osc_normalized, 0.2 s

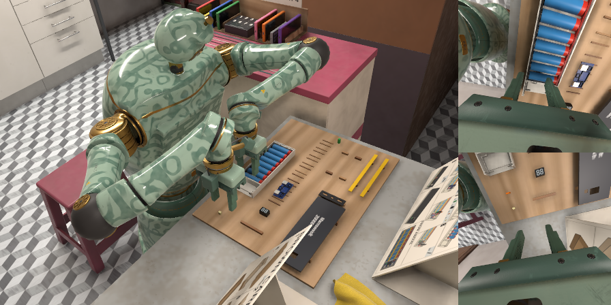R 468 -199 140, -1 0 -100, 100 -2 -1, 44. L 392 -6 54, 1 0 -100, 100 -2 1, 44. Base. Camera 916 -653 851, -51 55 -66, 78 62 -8

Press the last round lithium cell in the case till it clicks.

[0.000, 0.000, 0.000, 0.000, 0.000, 0.000, 0.20, 0.017, 0.001, -0.007, 0.000, 0.000, 0.000, 0.20, 0.000, 0.000, 0.000]
